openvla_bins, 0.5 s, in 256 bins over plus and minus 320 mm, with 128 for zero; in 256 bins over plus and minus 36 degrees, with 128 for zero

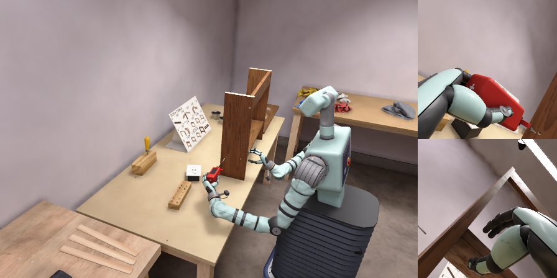R 247 105 1765, -94 -11 33, -5 -89 -45, 46, tips 13 10 104, 18 69 106, 4 68 105. L 22 200 1567, 33 -51 79, 88 47 -7, 33, tips 28 -17 104, 14 -66 106, 2 -59 104. Base. Camera 1787, 4 -88 -47

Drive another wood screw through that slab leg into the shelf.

111 126 130 128 128 128 146 128 128 128 128 128 128 128 128 128 128 128 128 128 128 128 57 128 128 128 128 128 128 128 128 128 128 128 128
